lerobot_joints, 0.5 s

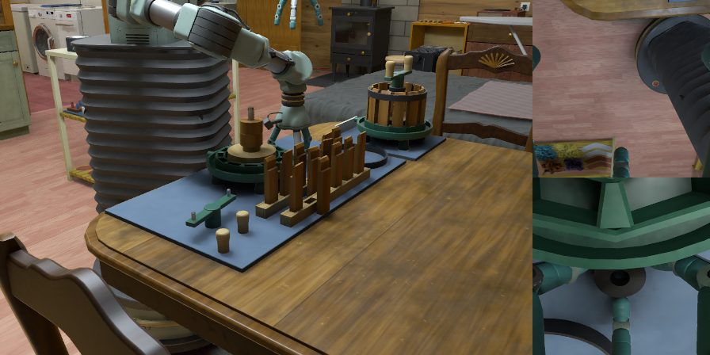R joints 80 40 -108 102 -126 80 108, 467 -208 727, 0 0 -100, -41 91 1, 54, tips 0 -35 147, 31 18 146, -30 17 147. L joints 119 44 -99 116 -103 111 -55, 413 198 1044, 0 0 -100, 0 -100 0, 142, tips 0 82 147, 71 -41 147, -71 -41 147. Torso joints 309. Base. Camera 664 -1477 1186, -19 91 -37, 98 20 -1
{"right_j1.pos": 80.5, "right_j2.pos": 40.1, "right_j3.pos": -108.1, "right_j4.pos": 101.9, "right_j5.pos": -125.7, "right_j6.pos": 80.3, "right_j7.pos": 108.4, "right_grip.pos": 38, "right_thumb_x.pos": 0.0, "right_thumb_y.pos": -35.3, "right_thumb_z.pos": 146.7, "right_index_x.pos": 30.7, "right_index_y.pos": 17.7, "right_index_z.pos": 146.4, "right_middle_x.pos": -30.3, "right_middle_y.pos": 17.3, "right_middle_z.pos": 146.5, "left_j1.pos": 118.7, "left_j2.pos": 44.1, "left_j3.pos": -99.3, "left_j4.pos": 116.0, "left_j5.pos": -103.0, "left_j6.pos": 110.8, "left_j7.pos": -55.5, "left_grip.pos": 100, "left_thumb_x.pos": 0.0, "left_thumb_y.pos": 82.0, "left_thumb_z.pos": 146.6, "left_index_x.pos": 71.1, "left_index_y.pos": -41.0, "left_index_z.pos": 146.5, "left_middle_x.pos": -71.1, "left_middle_y.pos": -41.0, "left_middle_z.pos": 146.5, "t1.pos": 308.9, "forward.pos": 0.0, "left.pos": 0.0, "turn_left.pos": 0.0}

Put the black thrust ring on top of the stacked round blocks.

{"right_j1.pos": 80.5, "right_j2.pos": 40.1, "right_j3.pos": -108.1, "right_j4.pos": 102.0, "right_j5.pos": -125.7, "right_j6.pos": 80.3, "right_j7.pos": 108.4, "right_grip.pos": 28, "right_thumb_x.pos": 0.0, "right_thumb_y.pos": -28.2, "right_thumb_z.pos": 146.8, "right_index_x.pos": 24.3, "right_index_y.pos": 14.3, "right_index_z.pos": 146.3, "right_middle_x.pos": -23.5, "right_middle_y.pos": 13.8, "right_middle_z.pos": 146.5, "left_j1.pos": 118.7, "left_j2.pos": 44.1, "left_j3.pos": -99.3, "left_j4.pos": 116.0, "left_j5.pos": -103.0, "left_j6.pos": 110.8, "left_j7.pos": -55.5, "left_grip.pos": 100, "left_thumb_x.pos": 0.0, "left_thumb_y.pos": 82.0, "left_thumb_z.pos": 146.6, "left_index_x.pos": 71.1, "left_index_y.pos": -41.0, "left_index_z.pos": 146.5, "left_middle_x.pos": -71.1, "left_middle_y.pos": -41.0, "left_middle_z.pos": 146.5, "t1.pos": 308.9, "forward.pos": 0.0, "left.pos": 0.0, "turn_left.pos": 0.0}
